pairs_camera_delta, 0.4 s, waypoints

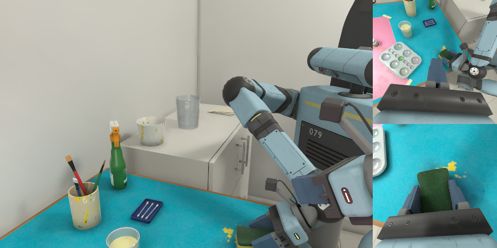R 172 270 657, -81 52 27, 11 -32 94, 54. L 176 97 409, -51 29 81, 80 -19 57, 0. Camera 491, 0 -95 -31

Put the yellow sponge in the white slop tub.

R: position x=-9 y=+3 z=+1 rotation rx=+0.1 ry=+0.0 rz=-0.1 grip=-3 | L: position x=+0 y=+0 z=+0
